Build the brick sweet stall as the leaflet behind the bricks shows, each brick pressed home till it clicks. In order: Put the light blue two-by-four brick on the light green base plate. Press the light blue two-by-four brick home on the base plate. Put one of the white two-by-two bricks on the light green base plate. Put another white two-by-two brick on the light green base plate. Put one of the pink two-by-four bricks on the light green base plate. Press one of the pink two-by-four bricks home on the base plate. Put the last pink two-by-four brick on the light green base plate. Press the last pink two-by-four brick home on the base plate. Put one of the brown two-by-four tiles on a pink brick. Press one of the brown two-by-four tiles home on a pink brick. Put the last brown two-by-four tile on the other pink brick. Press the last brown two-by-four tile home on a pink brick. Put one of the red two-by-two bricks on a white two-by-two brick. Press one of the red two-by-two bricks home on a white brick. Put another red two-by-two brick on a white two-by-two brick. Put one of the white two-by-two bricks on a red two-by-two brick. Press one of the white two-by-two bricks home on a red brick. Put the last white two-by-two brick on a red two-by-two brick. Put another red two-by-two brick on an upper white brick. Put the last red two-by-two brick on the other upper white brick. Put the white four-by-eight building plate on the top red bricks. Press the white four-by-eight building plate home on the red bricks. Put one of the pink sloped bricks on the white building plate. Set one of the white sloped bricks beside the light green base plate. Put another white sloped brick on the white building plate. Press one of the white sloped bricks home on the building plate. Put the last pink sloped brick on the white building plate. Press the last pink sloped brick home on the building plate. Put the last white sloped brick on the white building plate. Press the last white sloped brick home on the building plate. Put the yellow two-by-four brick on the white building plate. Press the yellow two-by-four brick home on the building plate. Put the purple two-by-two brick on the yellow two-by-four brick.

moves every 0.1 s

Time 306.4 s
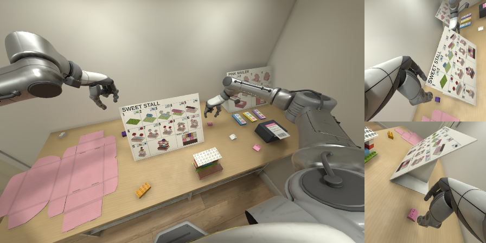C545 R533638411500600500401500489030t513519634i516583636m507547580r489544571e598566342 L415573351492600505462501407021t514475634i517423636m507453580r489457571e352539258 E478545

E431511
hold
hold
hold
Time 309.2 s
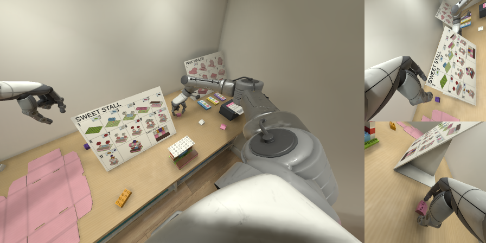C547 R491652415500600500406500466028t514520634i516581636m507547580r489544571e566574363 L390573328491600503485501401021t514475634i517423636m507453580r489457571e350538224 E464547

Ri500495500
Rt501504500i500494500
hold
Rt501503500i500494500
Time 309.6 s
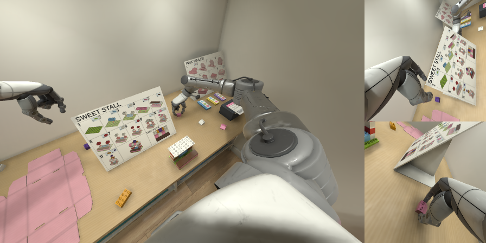C547 R491652415500600500406500466019t514525634i517574636m507547580r489544571e566574363 L390573328491600503485501401021t514475634i517423636m507453580r489457571e350538224 E464547

Rt501503500i500494500
Rt501503500i500494500
Rt500504499i500495498
Rt501515496i502485495m500500497r500500498
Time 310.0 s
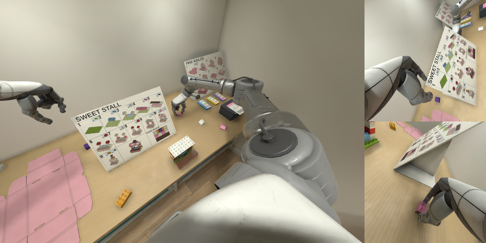C547 R491652415500600500406500466017t515526634i516570636m507547580r489544571e566574363 L390573328491600503485501401021t514475634i517423636m507453580r489457571e350538224 E464547

Rt502526492i504475490r500500497
Rt503530490i505473489m500500496r500500497
Rt503529490i505472489m500500497r500500497
Rt502529491m500500497r500500497
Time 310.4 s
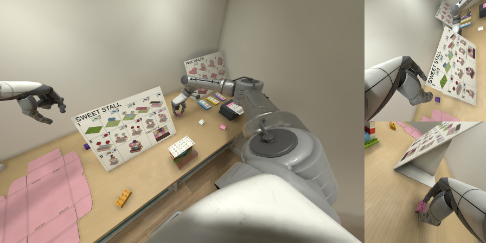C547 R491652415500600500406500466014t515528633i519569635m507547576r489544568e566574363 L390573328491600503485501401021t514475634i517423636m507453580r489457571e350538224 E464547

Rt502528491m500500497r500500497
Rt503528491m500500497r500500497
R500498499t503529491m500500497r500501497
R500491499t503529491m500500497r500501497
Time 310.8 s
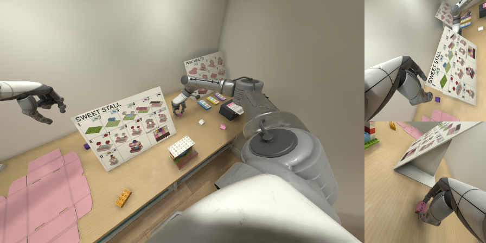C547 R491652415500600500406500466014t515528634i518569635m507547572r489544564e566574363 L390573328491600503485501401021t514475634i517423636m507453580r489457571e350538224 E464547

R500481498t503529491m500500497r500501497
R500472498t503528491m500500497r500501498e504485502
R500469498t503528490m500501497e503483503
R500471499t503528490r500502499e502485502
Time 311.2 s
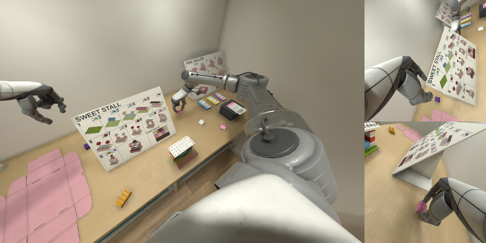C547 R490643415500600500406500466014t515528634i518569635m507548569r489545561e568568363 L390573328491600503485501401021t514475634i517423636m507453580r489457571e350538224 E464547

R500477499t503529490
R500486499t503528491
Rt503528491
Rt503528490
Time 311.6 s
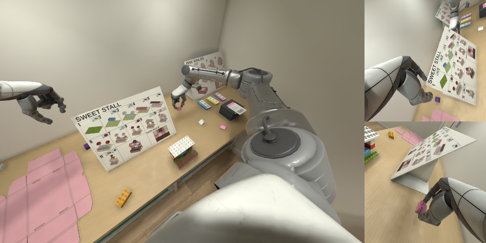C547 R491637415500600500406500466014t515528634i518570635m507548568r489547560e570565363 L390573328491600503485501401021t514475634i517423636m507453580r489457571e350538224 E464547

Rt504528490
Rt504528490
Rt504528491
Rt504528491 B499502498
Rt504528491 B495507491
Rt504528491 B490516481
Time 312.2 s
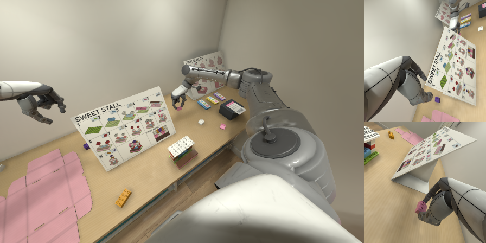C547 R490638415500600500406500466014t515528634i518570635m507548568r489547560e569565363 L390573328491600503485501401021t514475634i517423636m507453580r489457571e350538223 E464547

Rt504528490 B485525471
Rt504528490 B480534462
B475541454
B472548446
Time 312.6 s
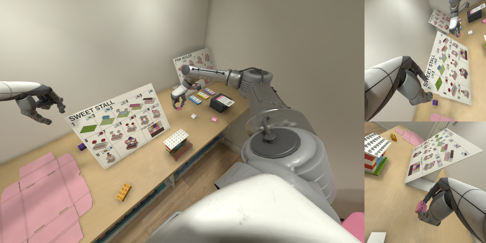C547 R490637414500600500406500466014t515528634i518570635m507548568r489547560e570565363 L389573328491600503485501401021t514475634i517423636m507453580r489457571e350538222 E464547

B470553439
B468558434
B466561430
B465563429
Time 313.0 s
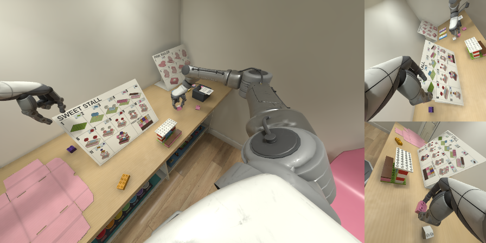C547 R490637415500600500406500466014t515528634i518570635m507548568r489547560e569565363 L389573328491600503485501401021t514475634i517423636m507453580r489457571e350538223 E464547

B464563428
B464563429
B466560432
B468557436
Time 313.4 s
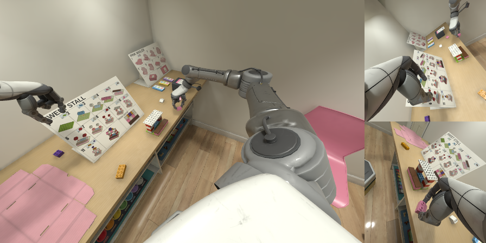C547 R490637415500600500406500466014t515528634i518570635m507548568r489547560e569566364 L389573328491600503485501401021t514475634i517423636m507453580r489457571e350538224 E464547

B471552441
B474545447
B477539455
B481531464
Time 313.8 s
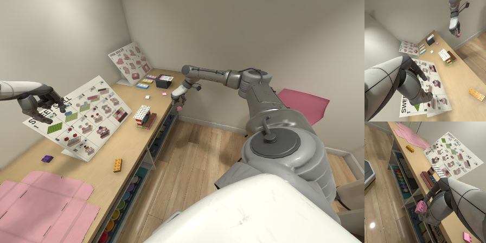C547 R491637415500600500406500466014t515528634i518570635m507548568r489547560e569566364 L389573329491600503485501401021t514475634i517423636m507453580r489457571e350538224 E464547

B486523473
B492514483
hold
hold
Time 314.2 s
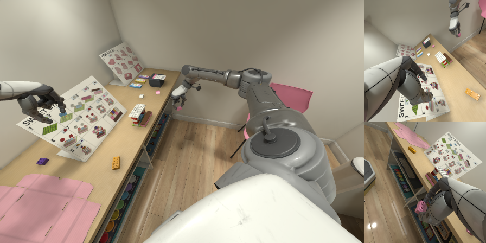C547 R490637415500600500406500466014t515528634i518570635m507548568r489547560e569566365 L389573329491600503485502401021t514475634i517423636m507453580r489457571e350538225 E464547

hold
hold
hold
hold
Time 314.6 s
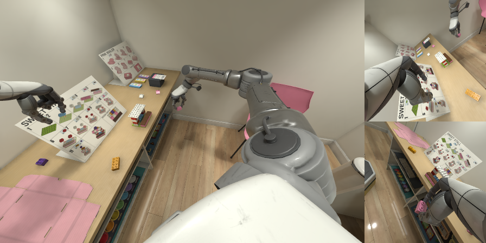C547 R491637415500600500406500466014t515528634i518570635m507548568r489547560e569565363 L390573328491600503485501401021t514475634i517423636m507453580r489457571e350538223 E464547

hold
hold
hold
hold
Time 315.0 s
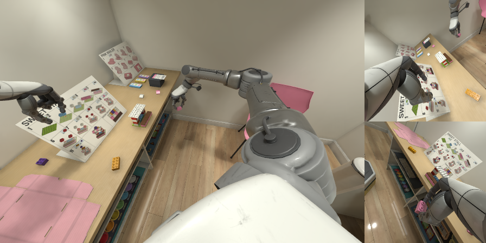C547 R491637415500600500406500466014t515528634i518570635m507548568r489547560e569566363 L390573328491600503485501401021t514475634i517423636m507453580r489457571e350538223 E464547

R499498498t506528490
R491496499500503500500
R480494501500507500500
R469492503500511500500
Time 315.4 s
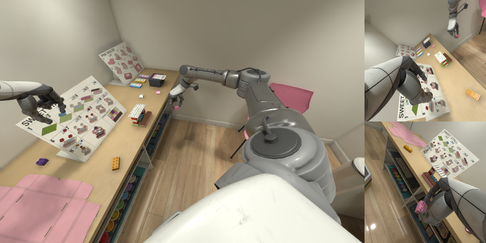C547 R485636416500600499404500472014t515529634i518570635m507548568r489547560e568565364 L390573328491600503485501401021t514475634i517423636m507453580r489457571e350538224 E464547

R461490504500513500500t507528491
R457488505501516500500t507528491
R455487505501519500500t507528490
R458486506501520500500t507528490
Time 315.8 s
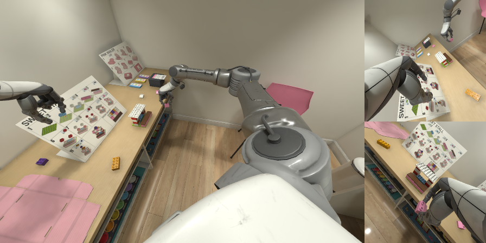C547 R468632418501600499400501496014t515529634i518570635m507548568r489547560e560565366 L390573328491600503485501401021t514475634i517423636m507453580r489457571e350538224 E464547

R460486506501520501500t507528490e475493506
R465487507501520501500t507528490
R469487508501520501500t507528490
R474488508501520500500t507528490
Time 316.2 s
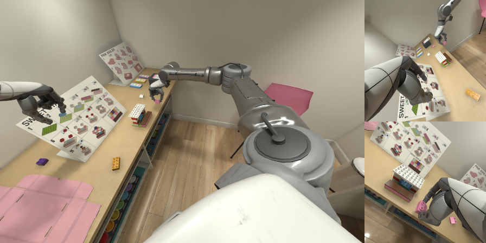C547 R454627422500600499403500524014t515529634i518570635m507548568r489547560e551562368 L390573328491600503485501401021t514475634i517423636m507453580r489457571e350538224 E464547

R478488508501520500500t507528490
R481488508501520500500t507528490
R483489507501520500500t507528490
R485490505501520500500t508528490
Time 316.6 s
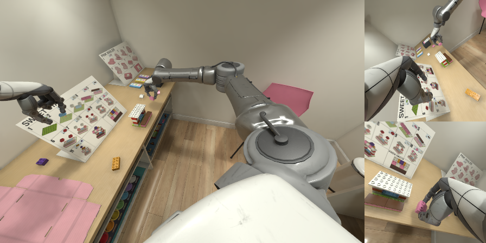C547 R446623425501600499413501550014t515529634i518570635m507548568r489547560e545561369 L390573328491600503485501401021t514475634i517423636m507453580r489457571e350538223 E464547

R486491503501520501500t508528490
R486493500501520501500t508528490
R487494498500520500500t508528490
R488495496500520500500t508528490
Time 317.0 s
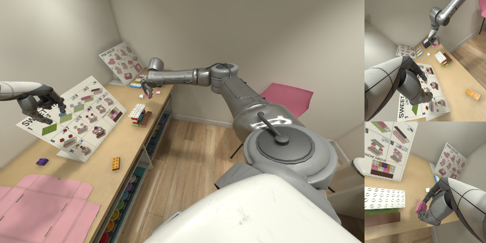C547 R440620426500600499431501572014t515529634i518570635m507548568r489547560e539562369 L390573328491600503485501401021t514475634i517423636m507453580r489457571e350538223 E464547

R489495494501520500500t508528490e481502500
R489497491501520500500t508528490
R490497490500520500500t508528490
R491499488500520500500t508528490
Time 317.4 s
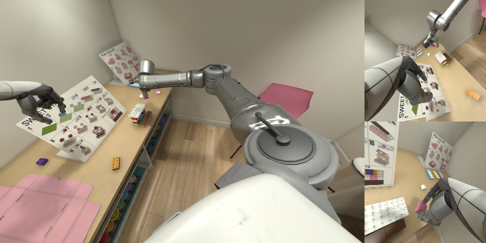C547 R436619423499600499455500589014t515529634i518570635m507548568r489547560e533563369 L390573328491600503485501401021t514475634i517423636m507453580r489457571e350538224 E464547

R491500486500519500500t508528490
R491501484500519500500t508528490
R492501483500520499500t508528490
R492501482500520499500t509528490i503472489
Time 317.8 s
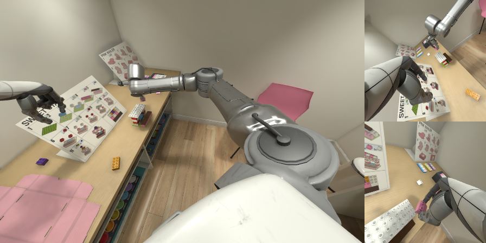C547 R432620417500600500481500598014t515529634i518570635m507548568r489547560e526565368 L390573328491600503485501401021t514475634i517423636m507453580r489457571e350538224 E464547

R492502483500519500500t509528490e474504495
R493502483500519500500t509528490e475504494
R494503484500518499500t509528490e474505493
R494505485500516499500t509528490e474505493
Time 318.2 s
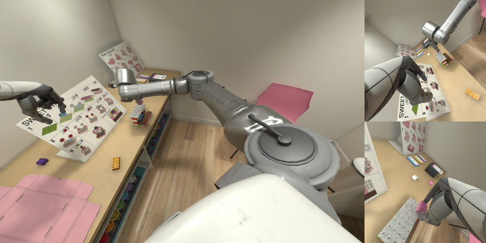C547 R429621410499600500508500600014t515529634i516570635m507548568r489547560e517567366 L390573328491600503485501401021t514475634i517423636m507453580r489457571e350538224 E464547

R495506488500513500500t509528490e479507493
R497509492500509500500t509528490e484507494
R499512495500505500500t509528490e488508495
R501509498t508528490e493506497
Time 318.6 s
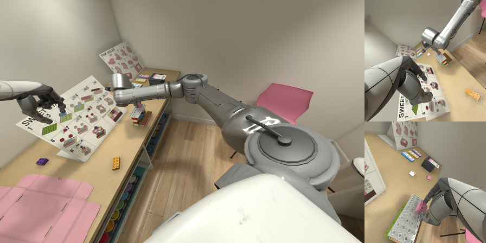C547 R428626408499600500519500598014t515529634i517570635m507548568r489547560e512570364 L390573328491600503485501401021t514475634i517423636m507453580r489457571e350538224 E464547

Rt508528490e496504498
Rt508528490
R501499499t508528490
Rt508528490
Rt508528490
Rt508528490
R502500499t508528490
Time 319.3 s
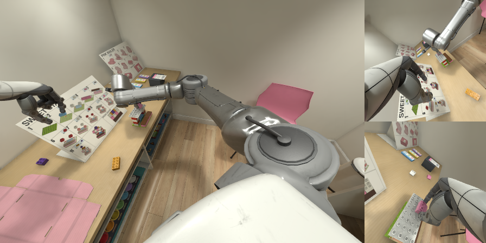C547 R428626408499600500519500598014t515529634i517570635m507548568r489547560e512571363 L390573328491600503485501401021t514475634i517423636m507453580r489457571e350538224 E464547

Rt508528490
Rt508528490
Rt508528490
Rt508528490
R502499500t508528490
R502501500500501500500t508528490
